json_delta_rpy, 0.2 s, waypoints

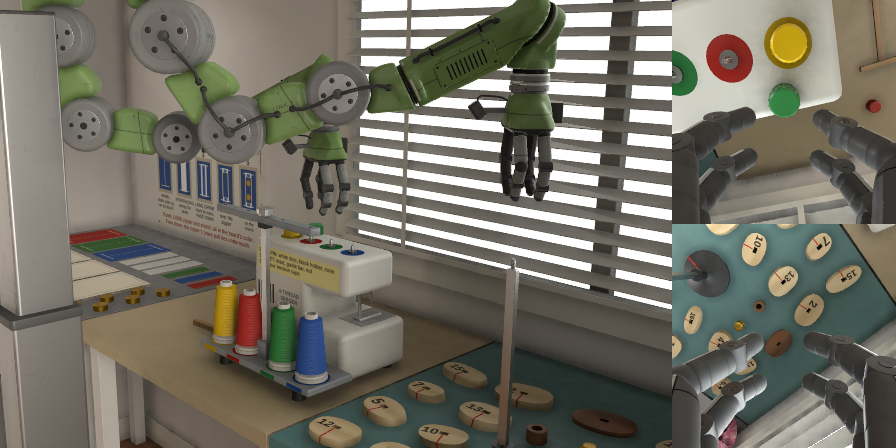R 465 -587 391, 0 0 -100, 66 75 0, 30, tips 19 -23 147, 18 23 146, -18 23 146, -18 -23 146. L 474 -113 293, 0 0 -100, 26 97 0, 43, tips 18 29 146, 18 -30 147, -18 -29 147, -18 30 146. Base. Camera -578 -1281 606, 66 72 -22, 73 -68 1

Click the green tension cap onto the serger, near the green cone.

{"right": {"position": {"x": -0.4, "y": 0.0, "z": -0.3}, "rotation": {"roll": 0.0, "pitch": 0.0, "yaw": 0.2}, "grip": 0.24, "index": {"index_x": 0.0, "index_y": 0.4, "index_z": -0.3}, "middle": {"middle_x": 0.0, "middle_y": -0.1, "middle_z": 0.1}, "ring": {"ring_x": 0.0, "ring_y": -0.2, "ring_z": -0.3}}, "left": {"position": {"x": -0.6, "y": 0.7, "z": 0.1}, "rotation": {"roll": -0.1, "pitch": 0.4, "yaw": -0.2}, "thumb": {"thumb_x": 0.0, "thumb_y": 0.1, "thumb_z": 0.0}, "index": {"index_x": 0.0, "index_y": -0.1, "index_z": -0.1}, "middle": {"middle_x": 0.0, "middle_y": -0.1, "middle_z": -0.1}, "ring": {"ring_x": 0.0, "ring_y": 0.1, "ring_z": -0.1}}, "base": {"forward": -0.6, "left": 0.0, "turn_left": 0.0}}
